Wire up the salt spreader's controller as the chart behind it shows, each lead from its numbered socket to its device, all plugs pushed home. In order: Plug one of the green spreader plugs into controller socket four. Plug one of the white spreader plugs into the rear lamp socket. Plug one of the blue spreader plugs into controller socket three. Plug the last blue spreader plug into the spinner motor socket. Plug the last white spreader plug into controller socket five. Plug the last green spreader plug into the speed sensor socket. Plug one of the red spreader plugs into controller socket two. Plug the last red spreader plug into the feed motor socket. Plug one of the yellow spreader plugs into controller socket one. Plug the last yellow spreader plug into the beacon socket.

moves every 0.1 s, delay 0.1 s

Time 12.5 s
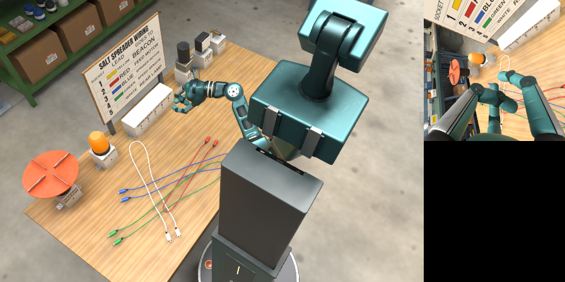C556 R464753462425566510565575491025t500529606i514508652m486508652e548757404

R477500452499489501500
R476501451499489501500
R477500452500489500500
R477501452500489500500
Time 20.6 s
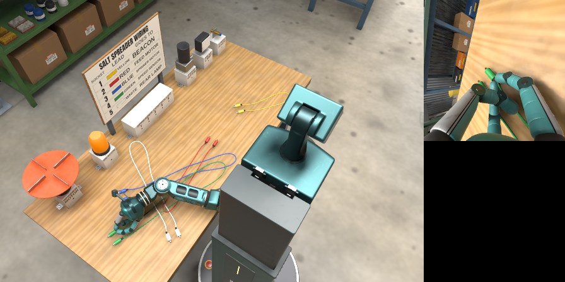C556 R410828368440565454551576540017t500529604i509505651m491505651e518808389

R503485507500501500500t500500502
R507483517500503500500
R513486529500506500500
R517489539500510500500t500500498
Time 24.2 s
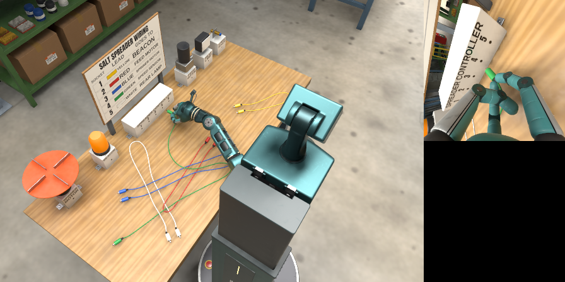C556 R455820506438565544553576462017t500529604i509505651m491505651e536807419

R493501508
R493501506
R494499504
R496500503
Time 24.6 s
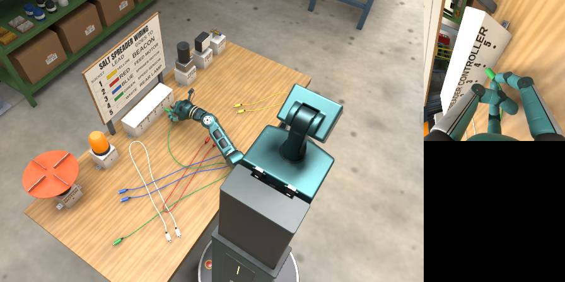C556 R452820510436563545551578464017t500529604i509505651m491505651e533804422

R496500502
R495499503
R495499503
R495499503
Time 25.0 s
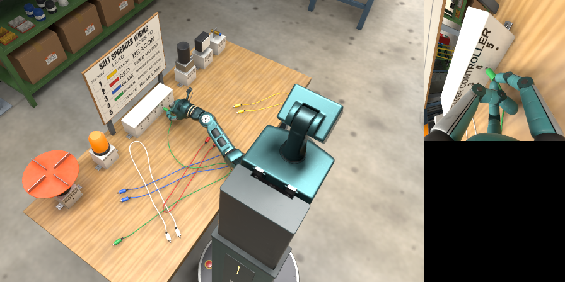C556 R450820511436563545551578464017t500529604i510505651m491505651e532803423

R494499504
R492499505
R491499506
R491499506
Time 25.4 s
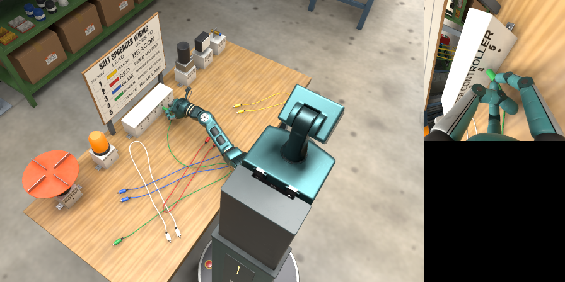C556 R449820512437563545551578463017t500529604i509505650m491505651e531802425

R492499505t500500501
hold
R498498501501500501500t500500502
R501499499
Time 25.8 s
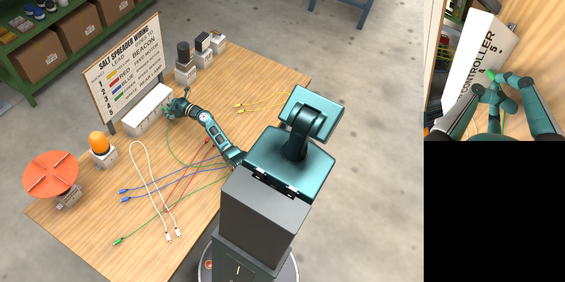C556 R448820512436563545551578464018t500529605i509505651m490506651e530801425

R502500499
R502500498
hold
R502500499
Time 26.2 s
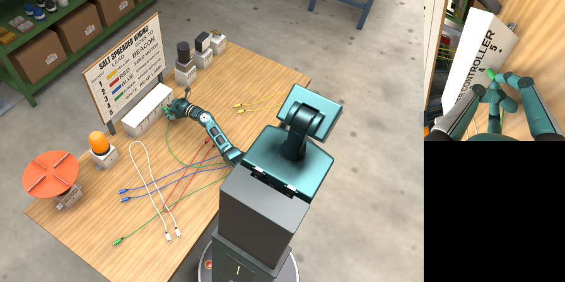C556 R449820512436562545551578464017t500529606i510506651m491505651e531802424

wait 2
Rt500500499i508504499m492504499
hold
Rt500500501
Ri504502501m496502501
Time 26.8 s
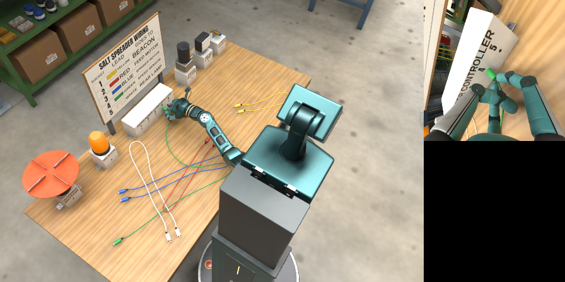C556 R449820512436562545551578464026t500529605i515509650m486508650e531802424

Rt500500501i499500502m500500502
Rt500500497i498499502m502499502
Ri497498502
hold
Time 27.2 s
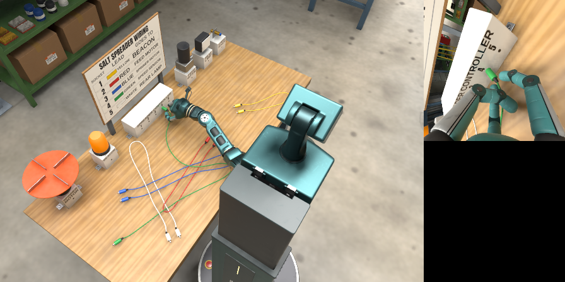C556 R449820512436562545551578464028t500529606i516509652m484509652e531802424

Rm501499500
Rt500500501
hold
Rt500500502
R500498500t500500502
R501494499
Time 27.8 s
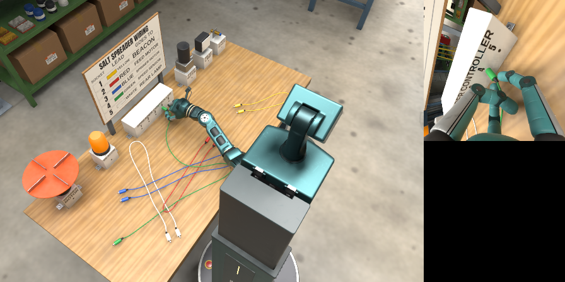C556 R449820512436562545551578464025t500529605i514508653m486508652e531802424

R503489498
R507483495
R510479491
R510484485500499500500
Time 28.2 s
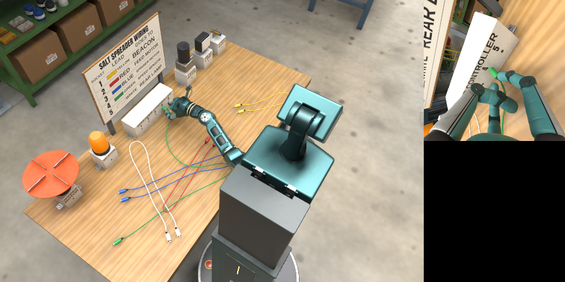C556 R450816510436562545551578464025t500529606i514508653m486508652e532803423

R508491478500496500500
R504495467500489499500
R501497458499483499500
R499498452499479499500
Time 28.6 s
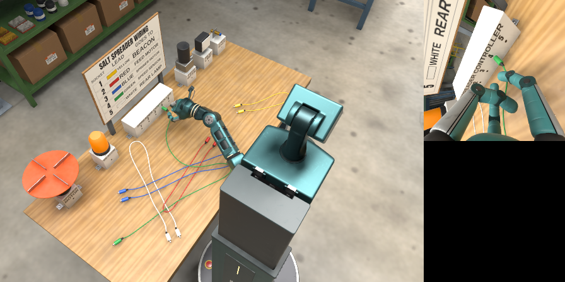C556 R454811501433563540554578468025t500529606i514508653m486508652e536807419

R498499450499477499500
R496499449499477499500
R495499449499478500500
R495500448500478500500
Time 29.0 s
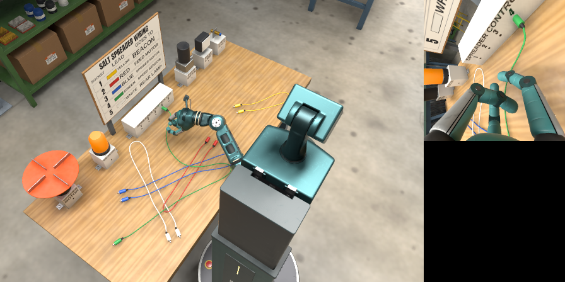C556 R452810479425564517563577485025t500530606i514508653m486508652e539810414

R495501448500477499500
R494500448500477499500
R494500449499478499500
R494501448499478499500
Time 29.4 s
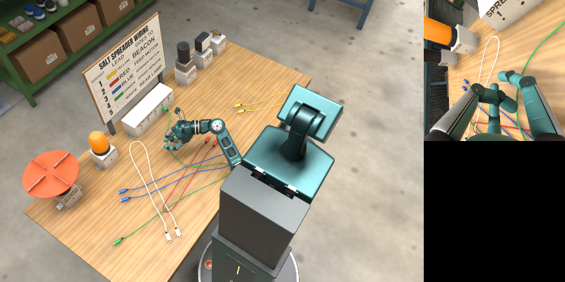C556 R450810456425565493565576506025t500529606i514508653m486508652e540812411

R494501449500478499500
R494501449500477499500
R493500449500477499500
R493501448500478499500
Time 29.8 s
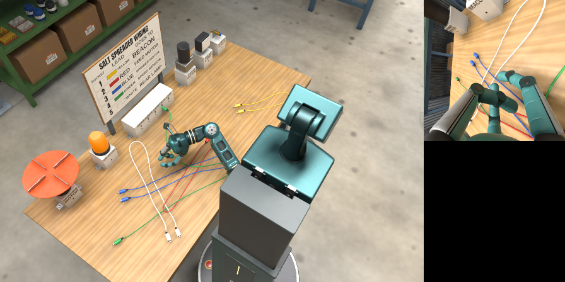C556 R447811430433567467560574530025t500529606i514508653m486508652e535811408

R493501449500478499500
R493501449500478499500
R493501449500478499500
R493501449500477500500
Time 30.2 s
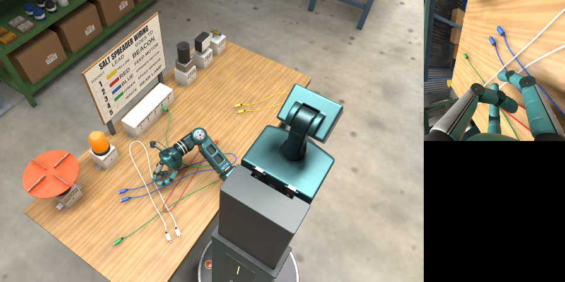C556 R445811410446568450550573546025t500529606i514508653m486508652e531810407

R492501449500477500500
R492502449500477499500
R492502448501477499500
R492501448501477500500
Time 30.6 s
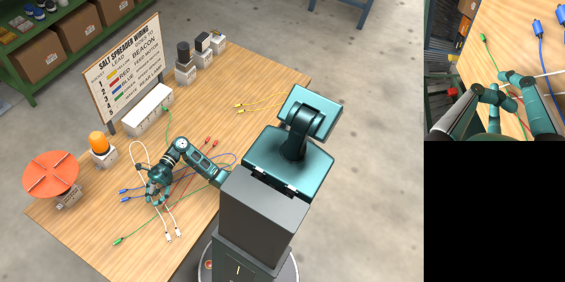C556 R442812388467569435532573561025t500529606i514508653m486508652e521807404

R492502449501476500500
R493503449501475500500
R492503451501475500500
R493503459501477500500
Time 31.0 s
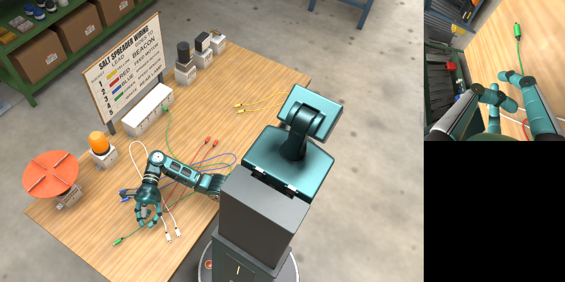C556 R439813365492570429508572569025t500529606i514508653m486508652e507799398

R495502469501481500500
R497502480501486500500
R498502488500491500500
hold
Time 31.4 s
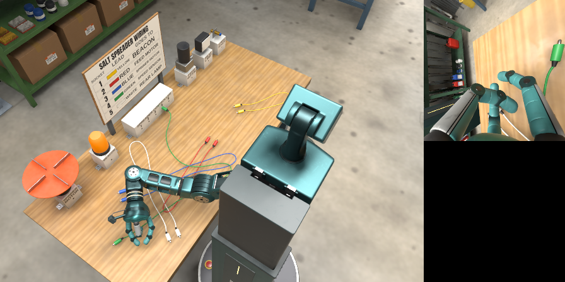C556 R437814350514571431487571569025t500529606i514508653m486508652e491784392

hold
hold
R500500500 B504500500
B516500500
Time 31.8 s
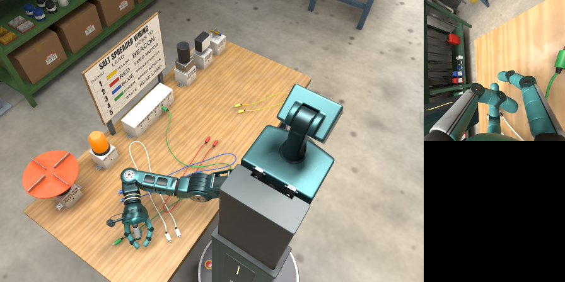C556 R437815349515570431486571569025t500529606i514508653m486508652e491784392

B532500500
B545500500
B551500500
R502499502 B550500500
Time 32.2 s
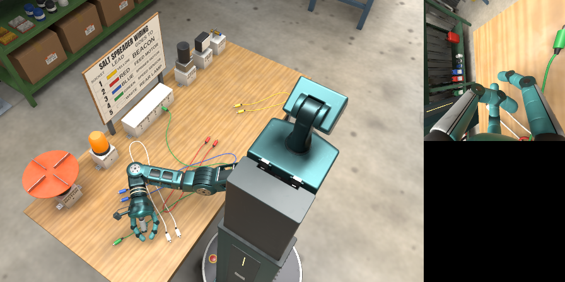C556 R445815361515571431486571569025t500529606i514508653m486508652e501784406

B543500500
B529500500
B512500500
hold
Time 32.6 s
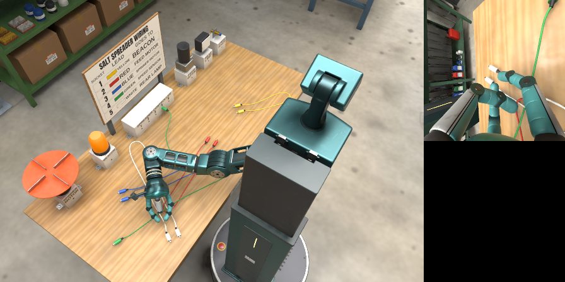C556 R455814375515570430486571569025t500529606i514508653m486508652e508784416

hold
hold
hold
hold
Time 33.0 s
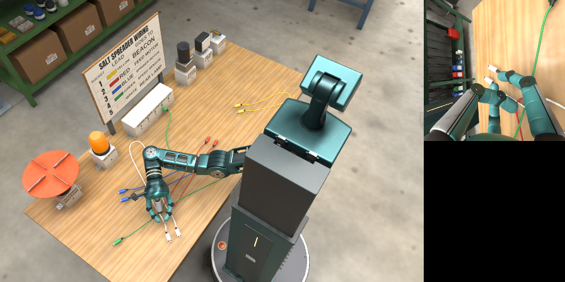C556 R454815374515571431486571569025t500529606i514508653m486508652e508784417

hold
hold
R502506492
R505511485
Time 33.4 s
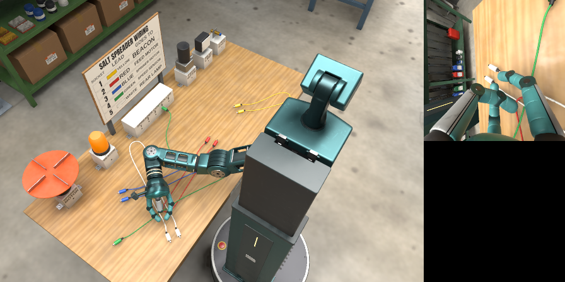C556 R454815374515570431486571569025t500529606i514508653m486508652e509785416

R507518482
R505522482
R504522487
R502517493
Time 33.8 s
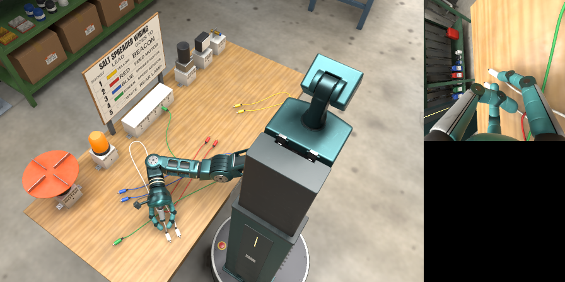C556 R457823367515570431486571569025t500529606i514508653m486508652e511788412

R501512497
R501508499
R501505500
Ri502501501m500500501
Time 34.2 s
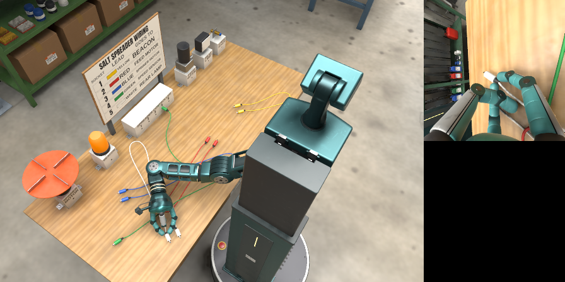C556 R457827366515570430485571569023t500529606i513507652m487508652e510787412

R500504500501500500500i503502501m498501502
Ri505503502m497502503
Ri506504503m496502504
Rt500500498i507504503m494503504
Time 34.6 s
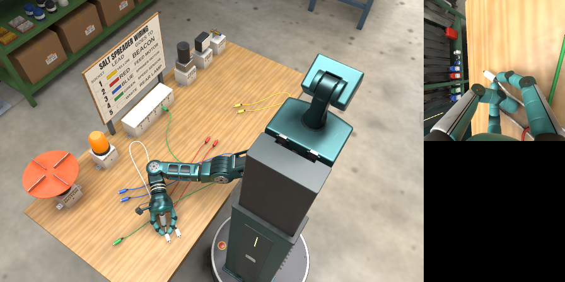C556 R457827366515571431485571569022t500529607i513507652m488507652e510787412

R500504499i508505504m492504504
hold
R500500500
R500495502
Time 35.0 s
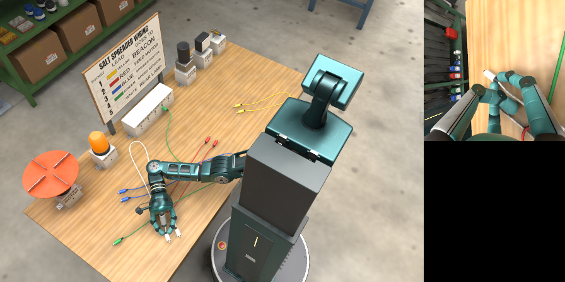C556 R457827366514571431485571569023t500529604i513508652m488507653e511788412

R499487507t500500501i499500499m499501498
R498479512t500500502i495497497m501499497
R492475517i495497497m503498497
R487476520i499499500m501499500
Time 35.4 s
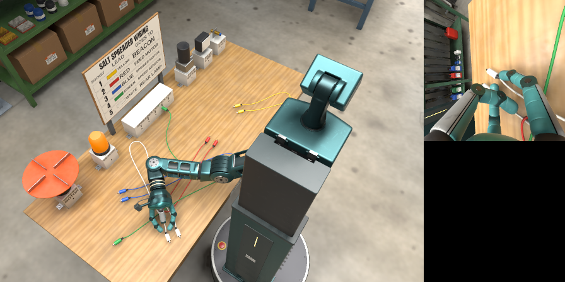C556 R456821369515571431485571569025t500530606i514508652m485509652e510786414

R490484514
R496495505
hold
hold
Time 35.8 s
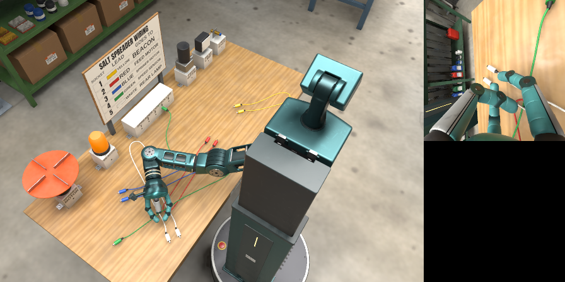C556 R453815374515571431485571569025t500529607i514508653m486508653e507782416

R500499501
R500498502
hold
hold
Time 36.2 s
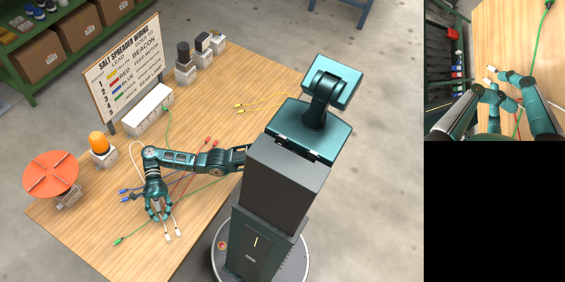C556 R453815374515571431485571569025t500530606i514508653m486508653e507782417

hold
hold
R504505492500501500500
R507511485
R509518481500502500500
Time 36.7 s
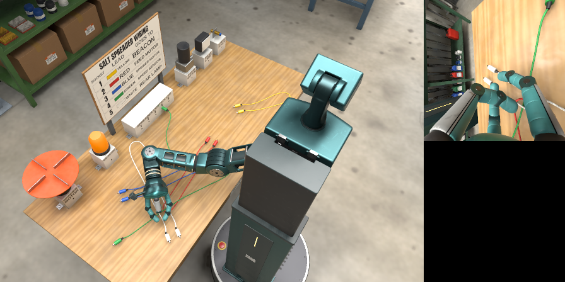C556 R453815373514571431486571569025t500529607i514508653m486508653e508783416

R508522482
R506522487499501500500
R503517493
R501512497
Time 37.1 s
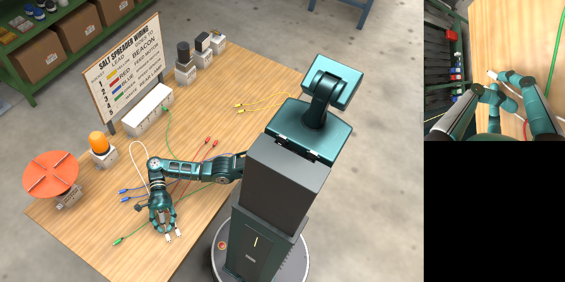C556 R457825366513570430487571569025t500530606i514508653m486508653e512790412

R501509499
R501505499
hold
Ri503502501m498501501
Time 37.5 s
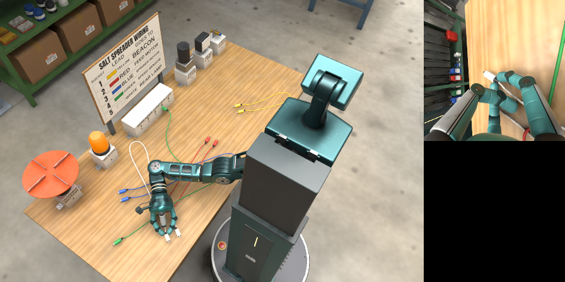C556 R457827365512570430487571569023t500529607i513507652m487507652e512789412

Ri504502501m496502502
Ri493496499m509495498
Rt500500498i485491491m514492492
Ri486492492m513493493
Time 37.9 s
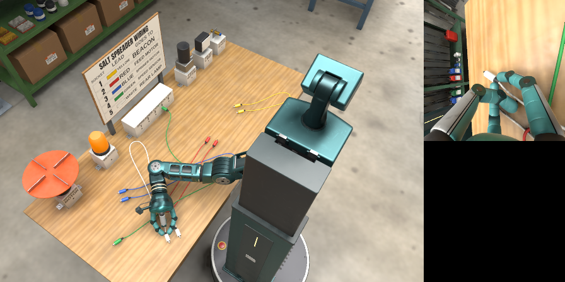C556 R457827365513570430487571569021t500529607i512507652m489507652e512789412

Ri490495494m509495494
Ri491496494
Rt500500501i491496495
Rt500500502i491496495
hold
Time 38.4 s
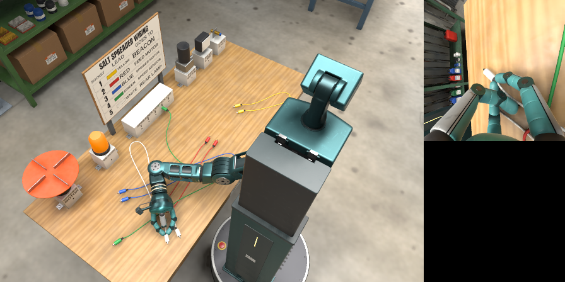C556 R457828365513570430487571569017t500529605i509505650m491505650e512789412

hold
hold
R500496500
R500488500
R500474500
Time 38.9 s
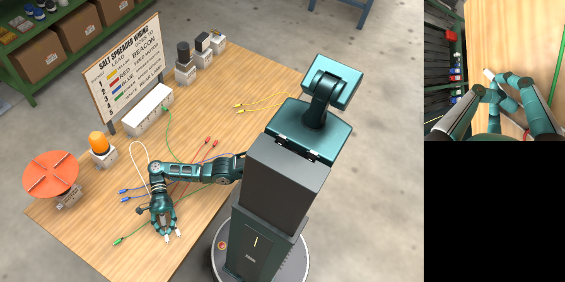C556 R457827365513570430487571569017t500530606i509505651m491505651e512790412

R501466500
R501476500
R501491500
hold
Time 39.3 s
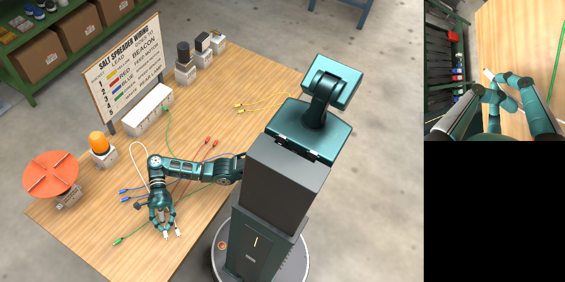C556 R457816365513571430487571569017t500530606i509505651m491505651e513790412

hold
B501500500
B508500500
B520500501
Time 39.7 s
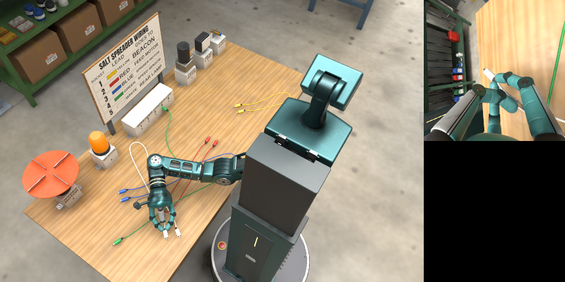C556 R457816365513570430487571569017t500529607i509505651m491505651e513791412

B534500501
B547500501
B555500502
B560500502
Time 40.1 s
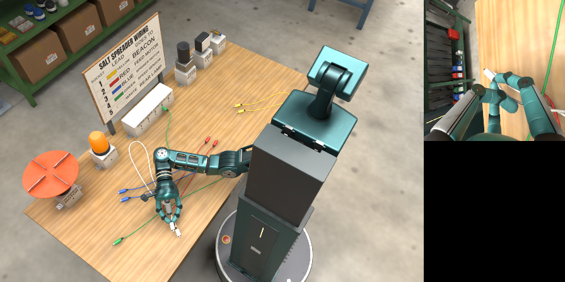C556 R464816376513570430487571569017t500530606i509505651m491505651e520790423

B560500502
B556500502
B549500502
B538500502
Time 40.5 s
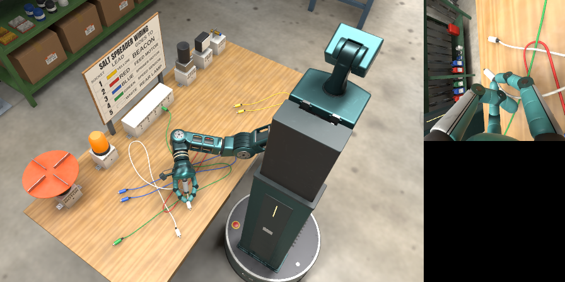C556 R479816397513570430487571569017t500529607i509505651m491505651e534790444

B524500501
B510500500
hold
R498501497501500500500
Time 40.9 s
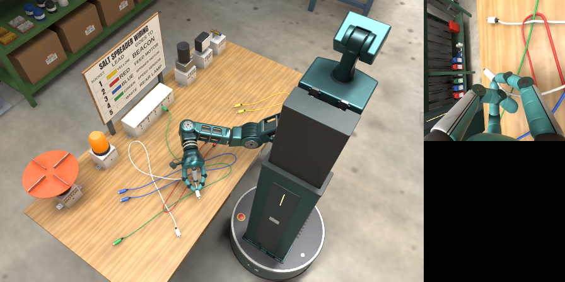C556 R485816406513570430486571569017t500530606i509505651m491505651e541791453

hold
R501499502
hold
hold
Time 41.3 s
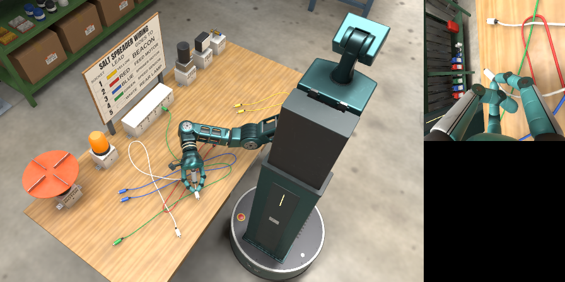C556 R485816406513571431486571569017t500530606i509505651m491505651e541790453

hold
R502500510500502500500
R505500522500505500500
R507499532500510500500
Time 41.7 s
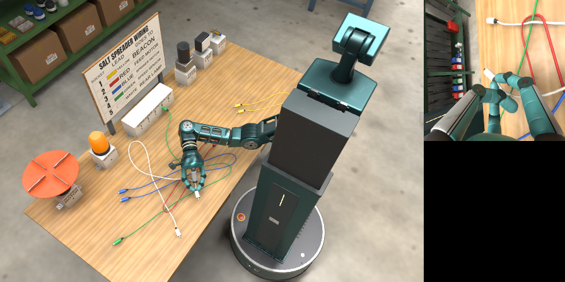C556 R485816407513571430487571570017t500529607i509505651m491505651e541791454

R508499537500514500500
R510500541500517500500
R511501544500518500500
R511500547500518500500
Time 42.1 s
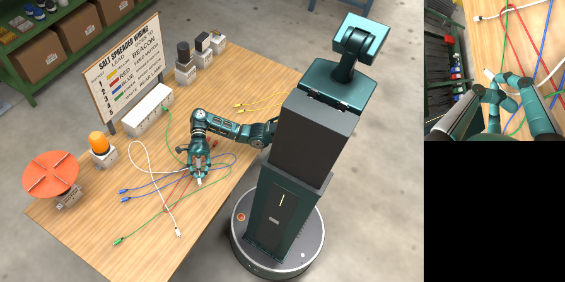C556 R488816423499571429501571571017t500530606i509505651m491505651e552800461

R510500548500518500500
R510500549500519500500
R510501549500519500500
R511501549500518500500
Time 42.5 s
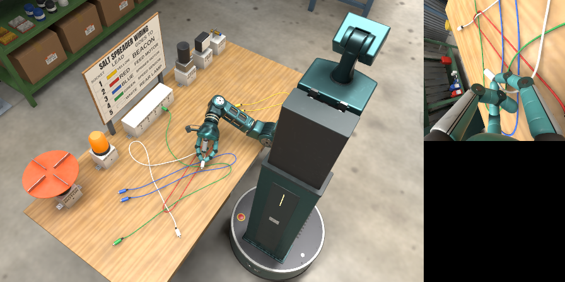C556 R493816447476571433523571567017t500529607i509505651m491505651e568808468

R511500549500518499500
R510500549500519499500
R510500549500519500500
R510501549500518500500
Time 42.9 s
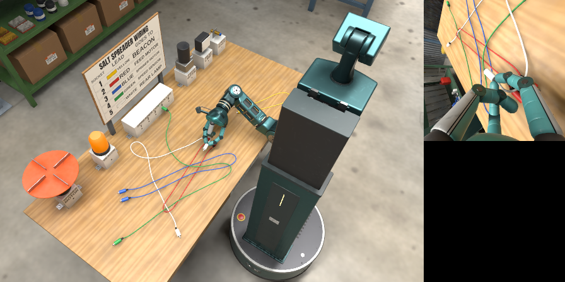C556 R497816468459571442541571558017t500530606i509505651m491505651e577811473

R510500549500518500500
R510500549501519500500
R510501549501519500500
R509501549500519500500
